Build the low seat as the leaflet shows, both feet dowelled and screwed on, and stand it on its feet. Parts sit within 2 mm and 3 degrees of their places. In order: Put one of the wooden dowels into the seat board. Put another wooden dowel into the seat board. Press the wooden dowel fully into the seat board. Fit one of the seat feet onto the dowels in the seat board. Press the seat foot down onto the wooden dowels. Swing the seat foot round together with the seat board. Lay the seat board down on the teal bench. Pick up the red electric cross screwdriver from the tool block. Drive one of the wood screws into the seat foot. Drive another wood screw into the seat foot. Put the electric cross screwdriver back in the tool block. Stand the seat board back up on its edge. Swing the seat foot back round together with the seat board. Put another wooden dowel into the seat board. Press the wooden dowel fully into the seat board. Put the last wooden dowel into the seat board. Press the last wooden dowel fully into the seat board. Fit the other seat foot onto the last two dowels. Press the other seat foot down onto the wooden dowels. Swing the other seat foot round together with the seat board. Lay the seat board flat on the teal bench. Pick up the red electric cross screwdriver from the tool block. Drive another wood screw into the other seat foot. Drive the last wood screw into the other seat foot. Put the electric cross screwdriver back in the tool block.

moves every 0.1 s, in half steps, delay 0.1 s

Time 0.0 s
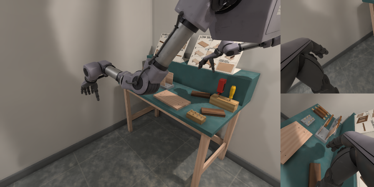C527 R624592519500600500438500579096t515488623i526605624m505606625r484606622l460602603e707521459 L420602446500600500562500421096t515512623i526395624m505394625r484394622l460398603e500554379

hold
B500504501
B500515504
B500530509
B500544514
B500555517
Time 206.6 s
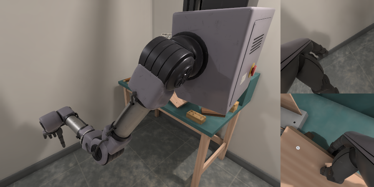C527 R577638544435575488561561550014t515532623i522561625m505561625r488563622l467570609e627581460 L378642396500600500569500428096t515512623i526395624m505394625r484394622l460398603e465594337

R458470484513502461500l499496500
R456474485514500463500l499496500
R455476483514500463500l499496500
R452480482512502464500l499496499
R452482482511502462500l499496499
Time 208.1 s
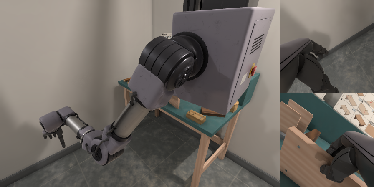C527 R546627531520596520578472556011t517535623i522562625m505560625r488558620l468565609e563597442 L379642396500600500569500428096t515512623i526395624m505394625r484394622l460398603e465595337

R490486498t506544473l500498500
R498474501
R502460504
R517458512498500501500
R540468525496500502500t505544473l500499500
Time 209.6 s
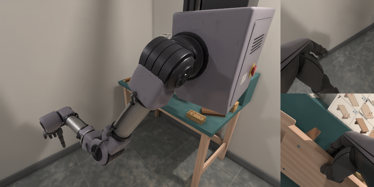C527 R576620549518598513581478555011t516534623i522561625m505560625r488559621l469561609e585593458 L379642396500600500569500428096t515512623i526395624m505394625r484394622l460398603e465595337

R503508503
hold
hold
hold
hold
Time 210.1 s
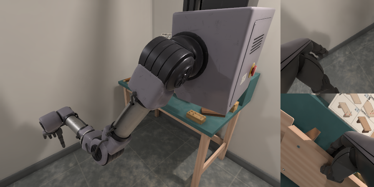C527 R577622550518598512581479555011t516534623i522561625m505560625r488559621l469561609e586592458 L378642396500600500569500428096t515512623i526395624m505394625r484394622l460398603e465594337

Rt505543474l500499500
hold
R497492503
hold
hold
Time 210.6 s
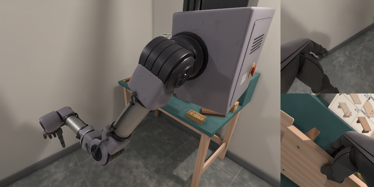C527 R578622550518598512581478555011t515534623i522561625m505560625r488559621l469561609e586592458 L379642396500600500569500428096t515512623i526395624m505394625r484394622l460398603e465595337

hold
hold
R501500502496496502500
R503506501494490505500
R504508500493486508500
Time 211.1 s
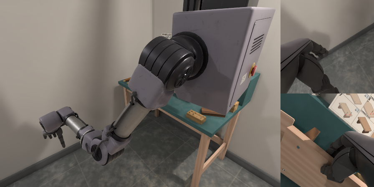C527 R577622550518598512581479555011t515534623i522561625m505560625r488559621l469561609e586592459 L379642396500600500569500428096t515512623i526395624m505394625r484394622l460398603e465595337

R503508501493486508500
R501506502495492504500
R499506503496496502500
R500504500
R500502500500500500500
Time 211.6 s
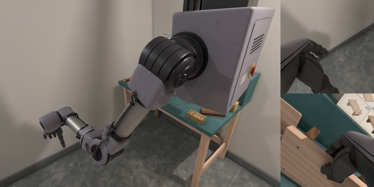C527 R577626550511599508576486563011t515534623i522561625m505560625r488559621l469561609e590593458 L379642396500600500569500428096t515512623i526395624m505394625r484394622l460398603e465594337

R501500502m500483491l500498500
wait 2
R498498501
R498502501500500500500t504534484i498478490m500487494r500495498
Rt501513496i499492497m500495498r500498499l500499500
Rt500499500i500501500m500501500r500501500l500501500
hold
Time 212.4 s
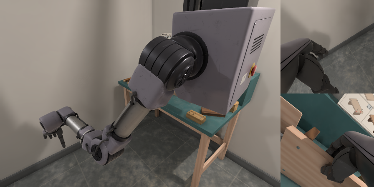C527 R577627550510599508576487563012t514534623i522561625m505560625r488559621l469560609e590593458 L379642396500600500569500428096t515512623i526395624m505394625r484394622l460398603e465594337

Rt500500499i500501500m500501500r500501500l500502500
Ri500501500m500501500r500501500l500502500
R500502500t500498500i500503500m500503500r500503500l499503500
Rt500494501i501507500m500507500r499507500l499506500
Rt501489501i501510500m500510499r499510500l498509500
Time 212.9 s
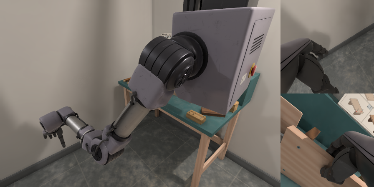C527 R577627550511599508576487563018t514531623i522565625m505563626r488563621l468564609e590593458 L379642396500600500569500428096t515512623i526395624m505394625r484394622l460398603e465595337

Rt501488501i501511500m500511500r499512500l498511500
Rm500508500l498509500
Ri500503500
Rm500502500r500502500
hold
hold
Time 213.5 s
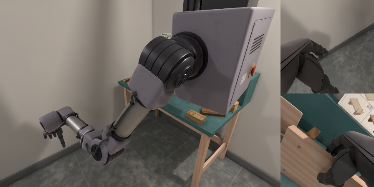C527 R577627550511599508576487563044t515518624i523576625m505576625r487576621l466576609e590593458 L379642396500600500569500428096t515512623i526395624m505394625r484394622l460398603e465595337

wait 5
R500498500
R499488498
R497474497
R497460497
R495450498500498500500
R497450503499488503500
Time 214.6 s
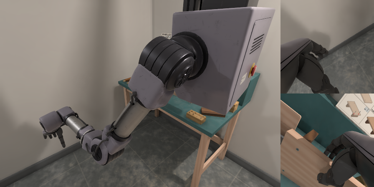C527 R577622550510599508576487563044t515518624i523576625m505576625r487576621l466576609e591593458 L379642396500600500569500428096t515512623i526395624m505394625r484394622l460398603e465594337

R500454509499478507500
R503466516498470510500
R505480520497466512500
R504488522497464512500
R506490522500462513500
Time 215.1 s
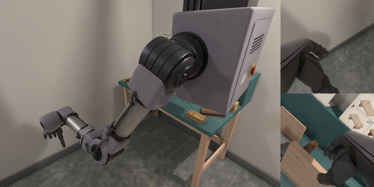C527 R577613553503600508563492577044t515518624i523576625m505576625r487576621l466576609e599590461 L379642396500600500569500428096t515512623i526395624m505394625r484394622l460398603e465594337

R506490522500462513500
R505490520497464512500
R504488522497464512500
R504488522500464513500
R506490522500464513500
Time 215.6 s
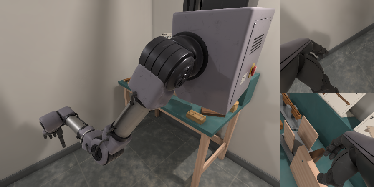C527 R577610558490599505535499594044t515518624i523576625m505576625r487576621l466576609e615584464 L379642396500600500569500428096t515512623i526395624m505394625r484394622l460398603e465594337

R506492522497464512500
R505490524497464512500
R505488524498464514500
R506490522500464513500
R506490522500464513500
